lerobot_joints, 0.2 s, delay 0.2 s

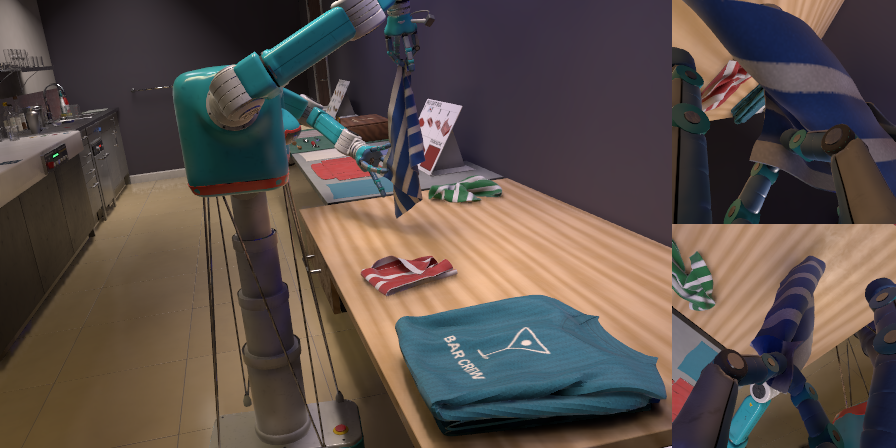R joints 115 26 -70 66 113 -94 -116, 461 30 1286, 6 16 -98, -100 -7 -7, 0, tips 0 -6 121, 75 0 122, 0 4 120, -76 0 121. L joints 38 63 -70 123 -3 -7 -30, 397 96 985, 42 -86 -31, 90 43 1, 0, tips 0 6 120, 80 0 120, 0 -2 118, -81 0 120. Torso joints 530. Base. Camera 176 -1625 1357, 3 96 -29, 99 -7 -11
{"right_j1.pos": 115.0, "right_j2.pos": 26.0, "right_j3.pos": -70.3, "right_j4.pos": 65.7, "right_j5.pos": 112.8, "right_j6.pos": -94.4, "right_j7.pos": -116.0, "right_grip.pos": 0, "right_thumb_x.pos": 0.0, "right_thumb_y.pos": -6.4, "right_thumb_z.pos": 120.7, "right_index_x.pos": 75.2, "right_index_y.pos": 0.0, "right_index_z.pos": 121.6, "right_middle_x.pos": 0.0, "right_middle_y.pos": 3.9, "right_middle_z.pos": 119.9, "right_ring_x.pos": -75.8, "right_ring_y.pos": 0.0, "right_ring_z.pos": 121.4, "left_j1.pos": 38.5, "left_j2.pos": 62.6, "left_j3.pos": -70.4, "left_j4.pos": 122.8, "left_j5.pos": -3.1, "left_j6.pos": -6.6, "left_j7.pos": -29.9, "left_grip.pos": 0, "left_thumb_x.pos": 0.0, "left_thumb_y.pos": 6.2, "left_thumb_z.pos": 119.9, "left_index_x.pos": 80.5, "left_index_y.pos": 0.0, "left_index_z.pos": 120.3, "left_middle_x.pos": 0.0, "left_middle_y.pos": -2.2, "left_middle_z.pos": 118.5, "left_ring_x.pos": -80.7, "left_ring_y.pos": 0.0, "left_ring_z.pos": 120.2, "t1.pos": 530.0, "forward.pos": 0.0, "left.pos": 0.0, "turn_left.pos": 0.0}

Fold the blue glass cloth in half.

{"right_j1.pos": 112.0, "right_j2.pos": 33.2, "right_j3.pos": -69.7, "right_j4.pos": 77.1, "right_j5.pos": 113.7, "right_j6.pos": -91.4, "right_j7.pos": -108.2, "right_grip.pos": 0, "right_thumb_x.pos": 0.0, "right_thumb_y.pos": 16.9, "right_thumb_z.pos": 101.2, "right_index_x.pos": 74.9, "right_index_y.pos": 0.0, "right_index_z.pos": 121.7, "right_middle_x.pos": 0.0, "right_middle_y.pos": -27.0, "right_middle_z.pos": 89.4, "right_ring_x.pos": -76.3, "right_ring_y.pos": 0.0, "right_ring_z.pos": 121.2, "left_j1.pos": 71.3, "left_j2.pos": 75.4, "left_j3.pos": -100.0, "left_j4.pos": 123.3, "left_j5.pos": 4.8, "left_j6.pos": 5.0, "left_j7.pos": -25.3, "left_grip.pos": 0, "left_thumb_x.pos": 0.0, "left_thumb_y.pos": -14.8, "left_thumb_z.pos": 103.0, "left_index_x.pos": 84.6, "left_index_y.pos": 0.0, "left_index_z.pos": 117.4, "left_middle_x.pos": 0.0, "left_middle_y.pos": 25.1, "left_middle_z.pos": 91.4, "left_ring_x.pos": -84.4, "left_ring_y.pos": 0.0, "left_ring_z.pos": 117.6, "t1.pos": 529.0, "forward.pos": -0.1, "left.pos": 0.0, "turn_left.pos": 0.0}
